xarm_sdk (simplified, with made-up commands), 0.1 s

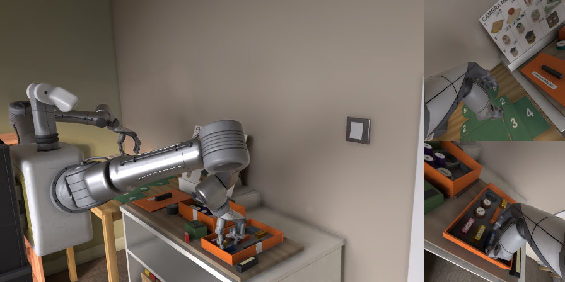R 514 -280 61, -11 3 -99, 99 0 -11, 29, tips 13 19 134, 17 82 136, 7 46 76, -11 45 66. L 548 522 236, 0 0 -100, -100 7 0, 54, tips 13 -16 134, 25 -86 135, 6 -86 135, -11 -87 131. Base. Camera -212 -1167 665, 59 78 -21, 79 -61 -4
right.set_servo_cartesian([513.9, -280.2, 61.4, -173.9, -1.7, 89.6])
right.set_gripper_position(236)
right.move_thumb(13.4, 19.3, 134.0)
right.move_index(16.8, 82.1, 135.9)
right.move_middle(7.0, 46.5, 76.4)
right.move_ring(-10.8, 45.1, 66.3)
left.set_servo_cartesian([548.4, 521.7, 236.1, 179.9, 0.1, -93.8])
left.set_gripper_position(442)
left.move_thumb(12.9, -15.8, 133.7)
left.move_index(24.7, -85.8, 135.3)
left.move_middle(6.4, -86.0, 135.1)
left.move_ring(-11.2, -86.9, 131.3)
base.move(0.0, 0.0, 0.0)

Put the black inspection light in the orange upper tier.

right.set_servo_cartesian([514.1, -281.6, 73.7, -174.0, -1.7, 89.6])
right.set_gripper_position(229)
right.move_thumb(13.7, 19.7, 134.0)
right.move_index(16.8, 82.3, 135.9)
right.move_middle(7.0, 47.0, 79.2)
right.move_ring(-10.8, 44.2, 70.1)
left.set_servo_cartesian([548.4, 521.6, 236.1, 179.9, 0.1, -93.8])
left.set_gripper_position(443)
left.move_thumb(12.8, -15.5, 133.5)
left.move_index(24.7, -85.5, 135.0)
left.move_middle(6.3, -86.2, 134.8)
left.move_ring(-11.2, -87.2, 131.3)
base.move(-0.1, 0.0, 0.0)
